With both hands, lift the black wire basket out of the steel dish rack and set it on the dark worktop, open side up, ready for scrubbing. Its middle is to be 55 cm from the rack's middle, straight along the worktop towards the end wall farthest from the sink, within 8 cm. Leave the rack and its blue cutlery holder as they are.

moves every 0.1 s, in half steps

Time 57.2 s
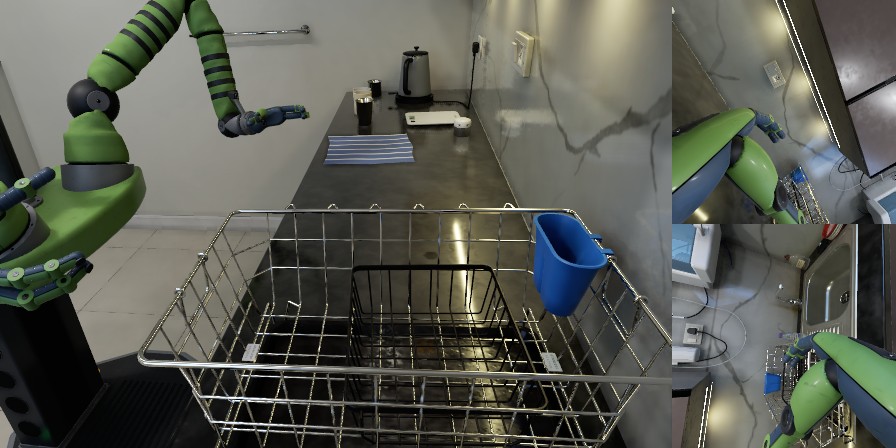C528 R423557367587483547550544425118t515472641i523610644m506610644e327477395 L458582548527482405404507472118t515527641i523390644m506390644e395509615

R498498500 L498498500
hold
R504498496496498500500
R514500490488496500500
R528504485480492500500
R542508479472488501500
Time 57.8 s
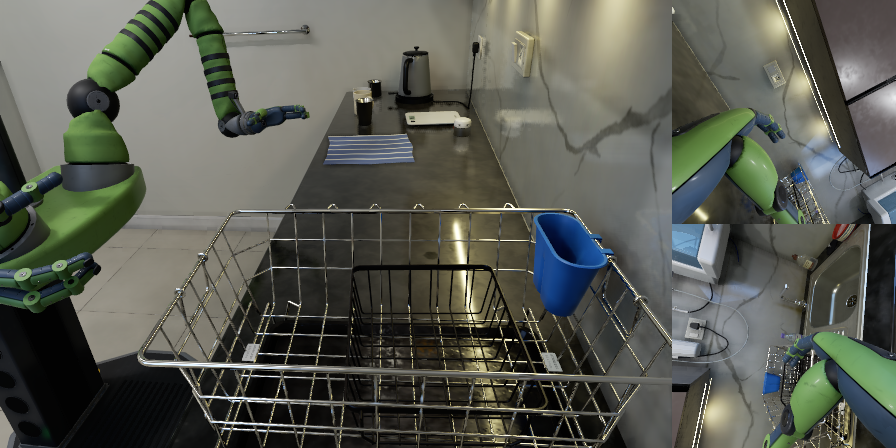C528 R426558365585487551552537423118t515472641i523610644m506610644e328478393 L458582548527483405404507472118t515527641i523390644m506390644e395509615

R555510477466484501500e541520467
R565512477460482501500e551520467
R570514480456480503500e561522471
R574516482452480503500e565522475
R576516486452480503500e564522481
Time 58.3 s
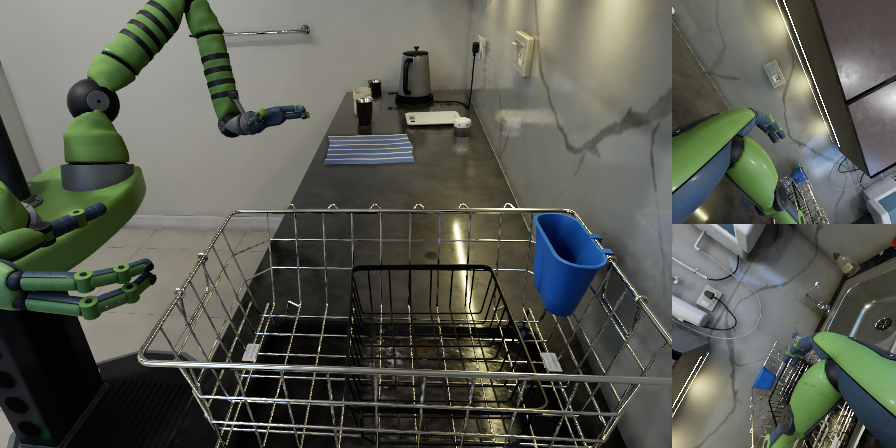C528 R441562361576508565564513424118t515472641i523610644m506610644e340483386 L458582548527483405404507472118t515527641i523390644m506390644e395509615

R574514492454482501500e564520487
R566512495458484501500e558518493
R556510499466486499500e550514497
R540506501474488499500e536512501
R524502503484492500500e524508501
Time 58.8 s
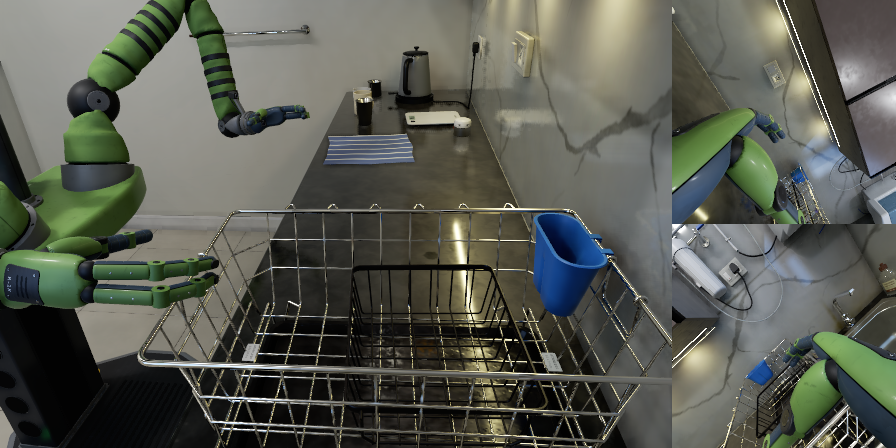C528 R454566361568527569573492432118t515472641i523610644m506610644e352487384 L458582548527483405404507472118t515527641i523390644m506390644e394509615

hold
hold
hold
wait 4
R502498500498500500500t500503501i500497500m500497500 L500494482502500500500t500497501i500503500m500503500
R508500500494500502500t500508502i500491500m500491500 L503486462506500500500t500492502i500509500m500509500
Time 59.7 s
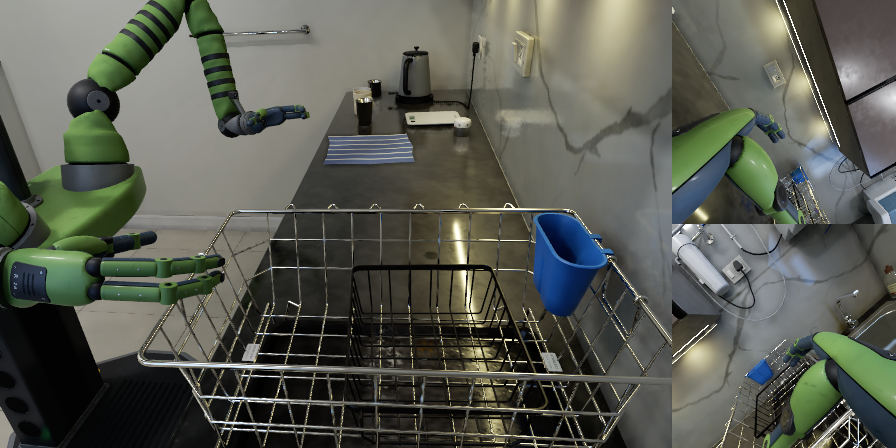C528 R455566361567528569573491432118t515473641i523610644m506610644e353487384 L458582547527483405404507472118t515527641i523390644m506390644e395509615

R518504498490498502500t500511502i500488500m500488500 L507476432514498498500t500490502i500512500m500512500
R526508497486496502500t500510503i500488500m500488500 L512468410520498498500t500490503i500512500m500512500
R532510495482496504500t500510501i500488500m500488500 L514464390526498499500t500490502i500512500m500512500
R536508495478496504500t500510500i500488500m500488500 L517462380530498499500t500490500i500512500m500512500
R536508495474494505500i500488500m500488500 L517460378534496499500t500493499i500512500m500512500
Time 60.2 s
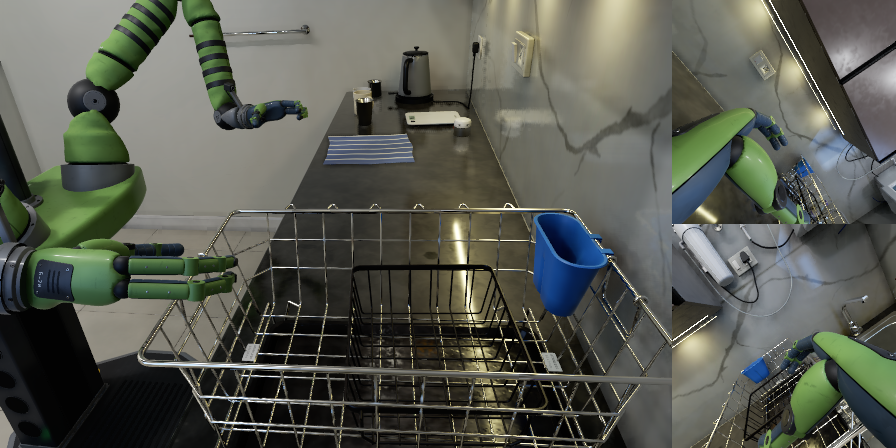C528 R462569360565537567575485436087t515489644i523591644m506591644e357489384 L462576527528498404405512472087t515511645i523409644m506409644e395500604

R536508497472494505500t500505500i500488500m500488500 L517460376536496499500t500496499i500512500m500512500
R536508497470494505500t500505501i500488500m500488500 L517460376540496499500t500495500i500512500m500512500
R534508497470494505500t500506499i500488500m500488500 L517462376542496499500t500493499i500512500m500512500
R534508499468492505500t500508499i500495500m500495500 L517462378544496499500t500491499i500505500m500505500
R534510499468492507500t500506500i500495500m500495500 L517464378544496499500t500493501i500505500m500505500
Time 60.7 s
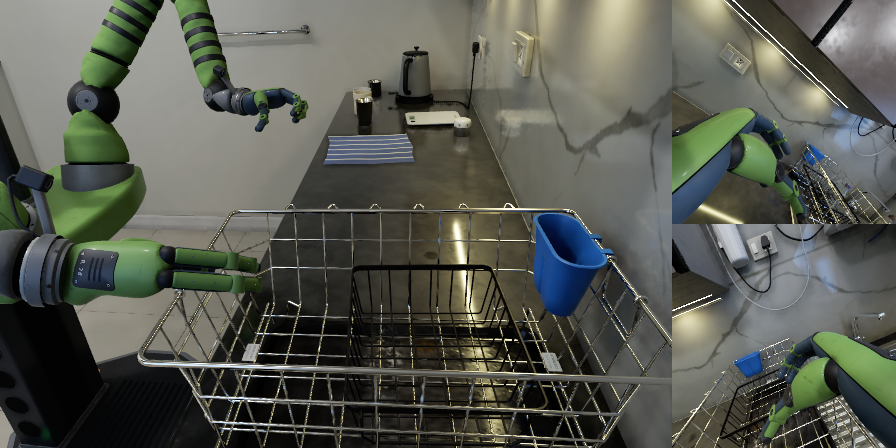C528 R470572359559554559579474445062t515497645i523573644m506574644e362490385 L467570499530527408406521475062t515503644i523427644m506426644e391488588

R534510499466492507500t500509501m500497500 L517466380544494499500t500490502m500503500
R534510499466492505500t500511501 L519468380544494497500t500488502
R532510501466492505500t500502501i500498500 L519470382544496497500t500497501i500503500
R532512501468492505500t500509502i499493498m500496499 L519474382544496499500t500491501i499508498m500504499
R530510501468492505500t500504500i500500499m501500500 L519476384544496499500t500498500i500499500m501500500
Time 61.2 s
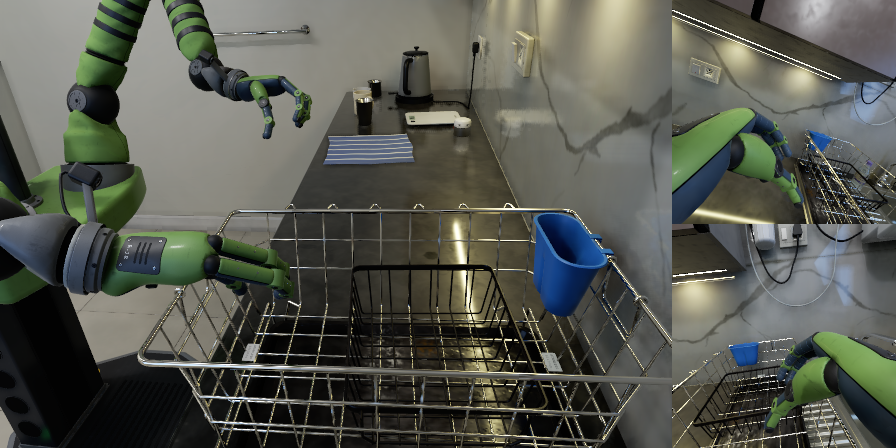C528 R477576358553571547584465458048t515506646i523569644m506570644e366491387 L472565473533555424407530481047t515493646i523432644m506430644e389482570

R530512501468494505500t500508500i500497499m500498499 L519478382544494499500i500498500m500499500
R530514503466494507500t500498499i501504501m500502500 L521484380544494497500t500500499
R530516503466492507500t500499500 L523488378544494497500
R530518503466492505500i500503501 L525494377544496497500t500499500
R530518503468492505500 L527498375544496499500
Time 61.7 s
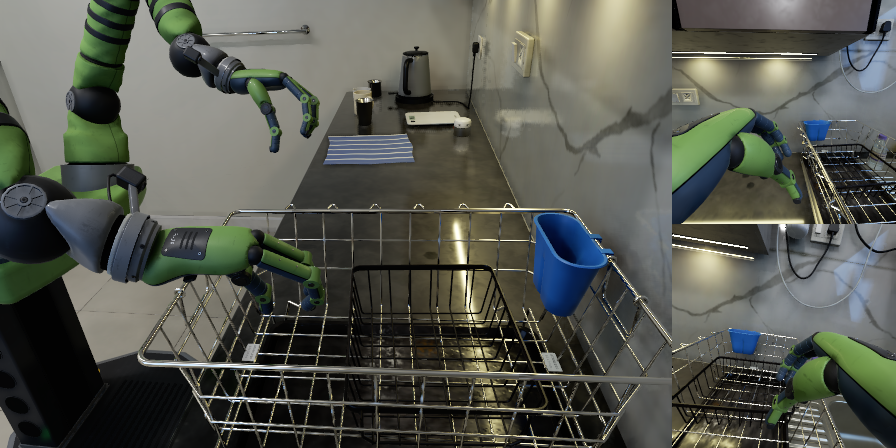C528 R484581356547583530588460473045t515510646i523570644m506571643e371492389 L478563446536577448407536489044t515489646i523430644m506429644e390481543

R530522503468494505500 L529506375544496499500
R528522503470494505500 L531516375542496497500
R528524503470494505500 L535530379538496497500
R526526503472494505500 L537544385536496497500
R524526505474494505500 L538558395532496497500
